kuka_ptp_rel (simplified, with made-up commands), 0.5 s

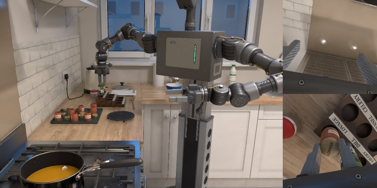R joints 68 125 -101 97 -60 9 57, 38 -733 1056, 0 0 -100, -10 100 0, 33. L joints 67 62 -99 124 20 -6 65, 532 155 1209, 60 -80 -3, 80 60 0, 109. Torso joints 898. Base. Camera 1454 673 1496, -78 -57 -26, -59 81 1

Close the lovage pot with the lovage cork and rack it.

R: PTP_REL {A1 2.68, A2 -1.30, A3 -4.09, A4 -1.44, A5 1.61, A6 -1.25, A7 -0.57}
R: GRIP(20.1)
L: PTP_REL {A1 0.12, A2 -0.12, A3 0.04, A4 -0.07, A5 -0.13, A6 -0.10, A7 0.14}
